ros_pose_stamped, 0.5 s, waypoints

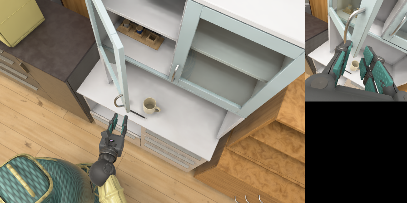R 421 169 540, 43 80 -41, 88 -47 1, 28. Camera 414 -135 1490, 15 34 -93, 95 -30 5
pose: {position: {x: 0.4206, y: 0.1688, z: 0.5400}, orientation: {x: -0.719, y: -0.432, z: -0.469, w: 0.278}}
gripper: {position: 0.0280}

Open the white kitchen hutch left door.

pose: {position: {x: 0.5281, y: 0.1817, z: 0.5328}, orientation: {x: -0.670, y: -0.505, z: -0.437, w: 0.324}}
